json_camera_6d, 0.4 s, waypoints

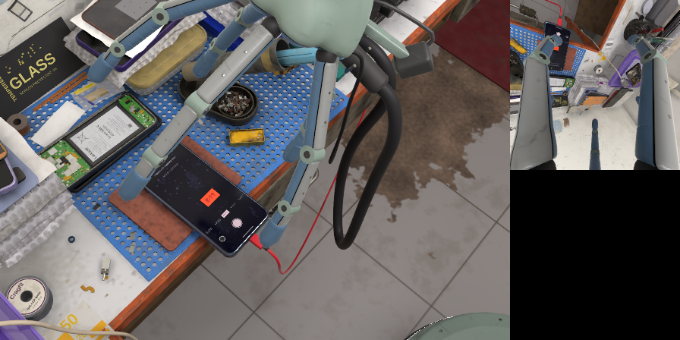R -44 -26 531, -53 62 57, -78 -10 -62, 182, tips 0 -100 192, 95 -31 192, 59 81 192, -59 81 192, -95 -31 192. Camera 683, 6 -48 -87
{"arm": {"position": [-0.044, -0.026, 0.531], "rotation": [0.327, 0.777, -0.538, -0.781, -0.099, -0.617], "gripper": 0.182, "thumb": [0.000, -0.100, 0.192], "index": [0.095, -0.031, 0.192], "middle": [0.059, 0.081, 0.192], "ring": [-0.059, 0.081, 0.192], "little": [-0.095, -0.031, 0.192]}}

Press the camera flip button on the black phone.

{"arm": {"position": [-0.083, -0.018, 0.608], "rotation": [0.638, 0.752, -0.166, -0.558, 0.303, -0.773], "gripper": 0.182, "thumb": [0.000, -0.100, 0.192], "index": [0.095, -0.031, 0.192], "middle": [0.059, 0.081, 0.192], "ring": [-0.059, 0.081, 0.192], "little": [-0.095, -0.031, 0.192]}}
